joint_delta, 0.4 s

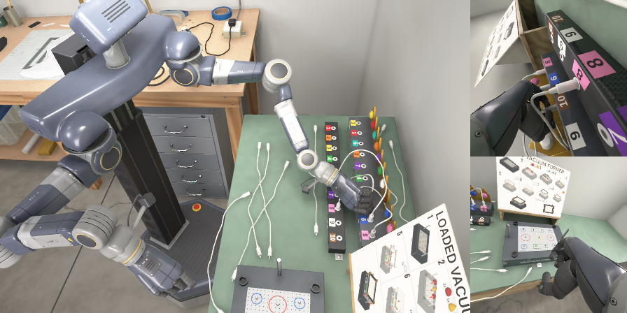R joints 91 87 -69 110 87 -72 34, 443 -350 258, 5 26 -96, 99 -17 0, 17, tips 17 25 106, 17 70 108, 7 43 74, -10 40 66, -21 39 60. L joints 23 78 -117 59 -13 -32 47, 756 166 79, 76 49 -42, -57 82 -7, 0, tips 17 -36 107, 18 -56 108, 7 -45 63, -10 -43 56, -22 -41 51. Torso joints 554. Base. Camera 792 -530 1032, -41 53 -74, 85 51 -11

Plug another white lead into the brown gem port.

R500500500500500500500501t500500501i499501499m500500499r500500500l500500500 L502504499509506496495513t500509500i499487499m500501510r500503507l500502505 B500500500
